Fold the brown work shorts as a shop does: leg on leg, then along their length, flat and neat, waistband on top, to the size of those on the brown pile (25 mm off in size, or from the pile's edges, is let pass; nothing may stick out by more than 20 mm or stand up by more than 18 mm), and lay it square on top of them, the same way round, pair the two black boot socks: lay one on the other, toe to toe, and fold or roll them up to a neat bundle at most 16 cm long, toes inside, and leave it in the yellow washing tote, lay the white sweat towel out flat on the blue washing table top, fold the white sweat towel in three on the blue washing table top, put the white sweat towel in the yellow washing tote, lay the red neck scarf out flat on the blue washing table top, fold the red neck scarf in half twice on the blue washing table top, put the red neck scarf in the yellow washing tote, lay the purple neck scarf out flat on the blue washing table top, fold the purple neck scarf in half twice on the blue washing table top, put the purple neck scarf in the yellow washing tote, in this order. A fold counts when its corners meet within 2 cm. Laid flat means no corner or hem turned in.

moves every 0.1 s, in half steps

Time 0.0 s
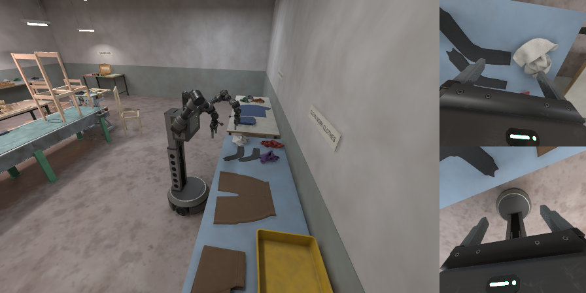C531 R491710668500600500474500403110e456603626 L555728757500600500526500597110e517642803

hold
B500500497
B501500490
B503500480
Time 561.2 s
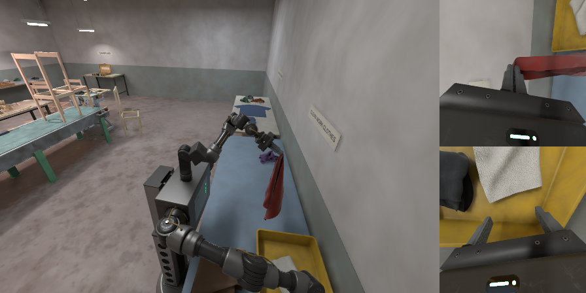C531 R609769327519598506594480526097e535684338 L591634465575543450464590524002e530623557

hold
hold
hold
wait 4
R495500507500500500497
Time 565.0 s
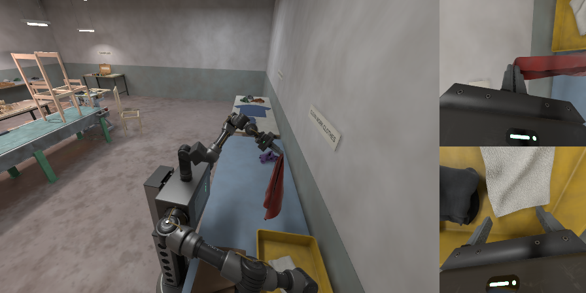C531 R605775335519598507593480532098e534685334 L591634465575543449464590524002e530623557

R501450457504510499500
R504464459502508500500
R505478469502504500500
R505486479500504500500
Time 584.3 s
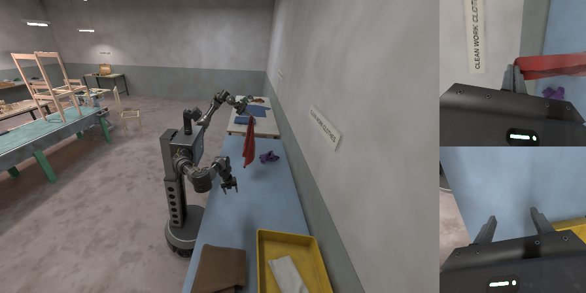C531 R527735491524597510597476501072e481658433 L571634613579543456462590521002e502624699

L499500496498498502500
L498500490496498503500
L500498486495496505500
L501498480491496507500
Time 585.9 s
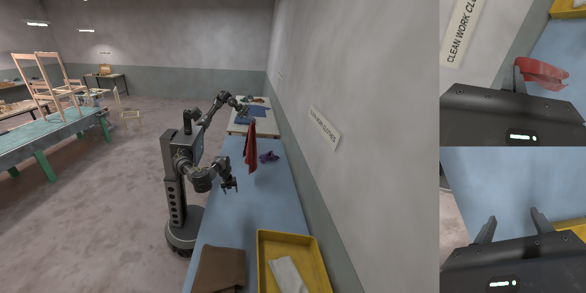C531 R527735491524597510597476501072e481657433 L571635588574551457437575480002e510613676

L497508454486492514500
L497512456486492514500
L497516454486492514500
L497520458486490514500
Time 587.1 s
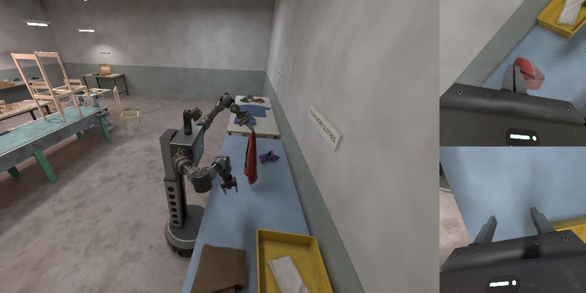C531 R527735491524597510597476501072e481657433 L569649571564564458424550459002e518614660

L498510500500498502500
L498504502
hold
hold
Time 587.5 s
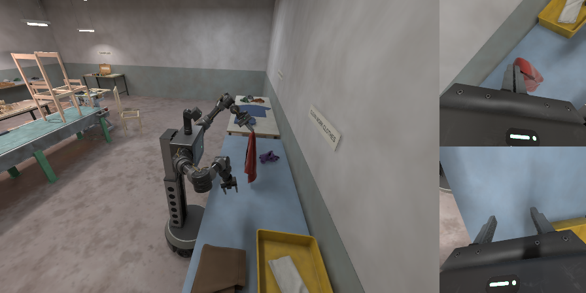C531 R527735491524597510597476501072e481657433 L569650571564564459424549458002e519614660

hold
hold
hold
hold
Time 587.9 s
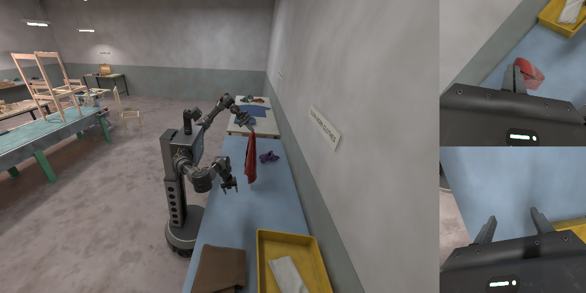C531 R527735491524597510597476501072e481657433 L569650571564564459424549458002e519614660

hold
hold
hold
hold
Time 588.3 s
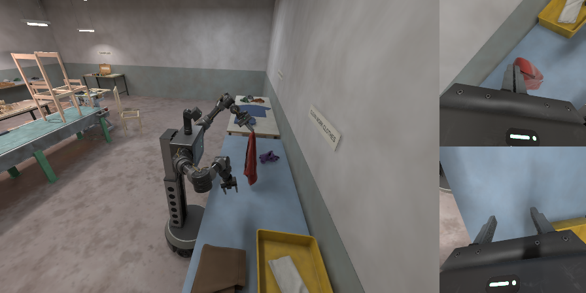C531 R527735491524597510597476501072e481657433 L569650571564564459424549458002e519614660

hold
hold
hold
hold
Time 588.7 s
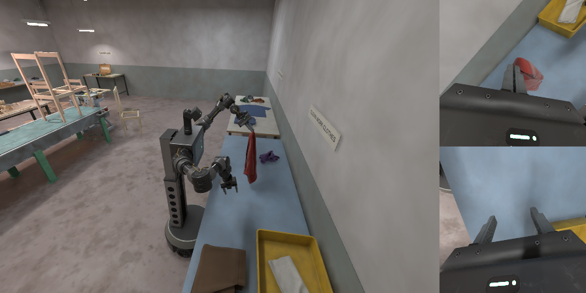C531 R527735491524597510597476501072e481657433 L569650571564564459424549458002e519614660

hold
hold
hold
hold
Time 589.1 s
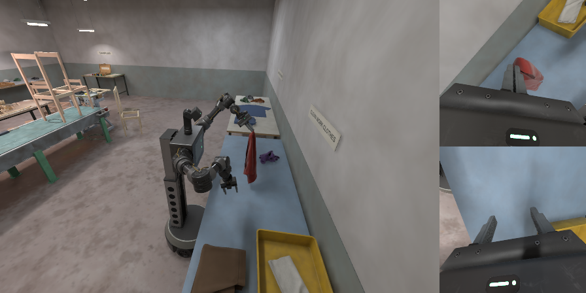C531 R527735491524597510597476501072e481657433 L569650571564564459424549458002e519614660

hold
hold
hold
hold
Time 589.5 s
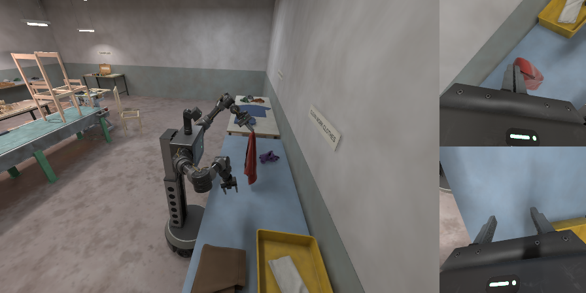C531 R527735491524597510597476501072e481657433 L569650571564564459424549458002e519614660

hold
hold
hold
hold
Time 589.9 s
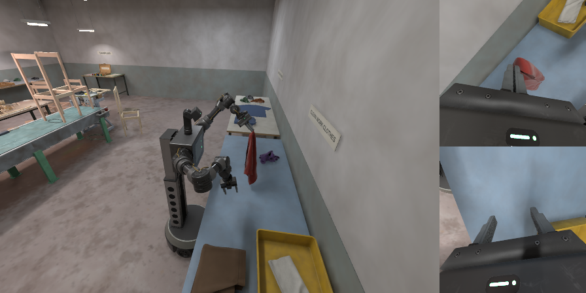C531 R527735491524597510597476501072e481657433 L569650571564564459424549458002e519614660

hold
hold
hold
hold
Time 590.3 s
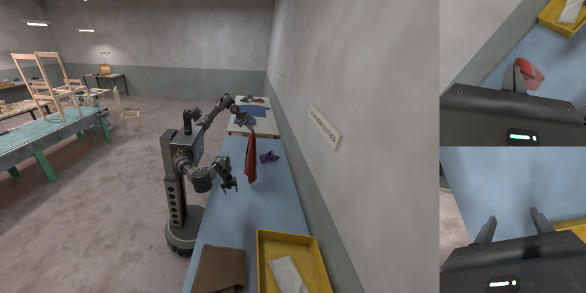C531 R527735491524597510597476501072e481657433 L569650571564564459424549458002e519614660

hold
hold
hold
hold
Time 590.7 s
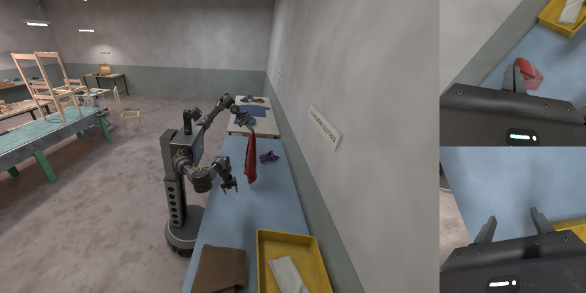C531 R527735491524597510597476501072e481657433 L569650571564564459424549458002e519614660

hold
hold
hold
hold
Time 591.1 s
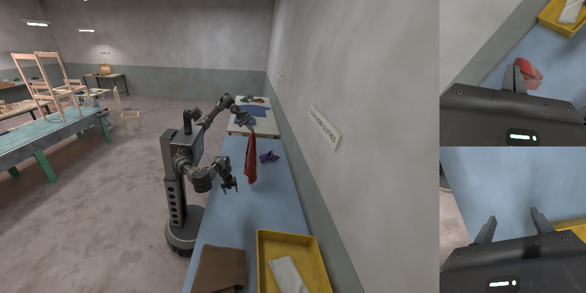C531 R527735491524597510597476501072e481657433 L569650571564564459424549458002e519614660

hold
hold
hold
hold
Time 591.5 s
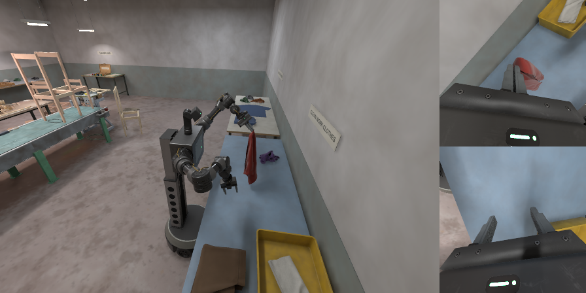C531 R527735491524597510597476501072e481657433 L569650571564564459424549458002e519614660

hold
hold
hold
hold
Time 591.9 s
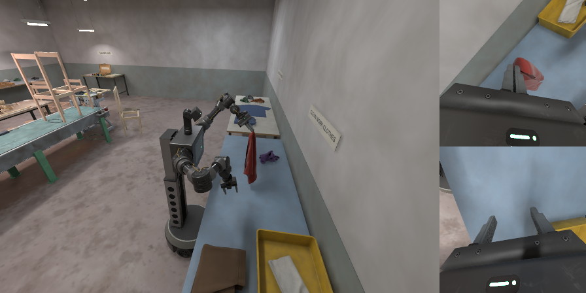C531 R527735491524597510597476501072e481657433 L569650571564564459424549458002e519614660

hold
hold
hold
hold
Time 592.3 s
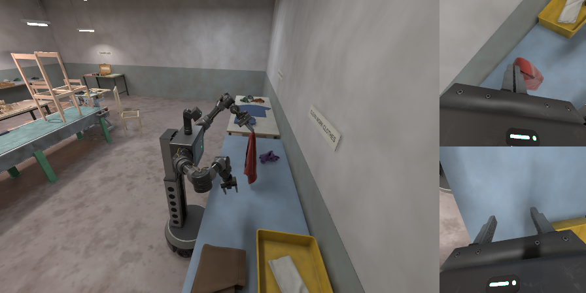C531 R527735491524597510597476501072e481657433 L569650571564564459424549458002e519614660

hold
hold
hold
hold
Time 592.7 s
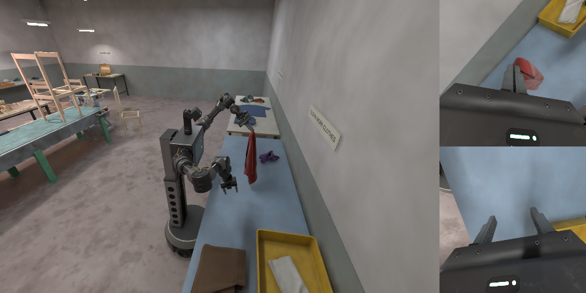C531 R527735491524597510597476501072e481657433 L569650571564564459424549458002e519614660

hold
hold
hold
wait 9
R500500500502500500500 L500502500
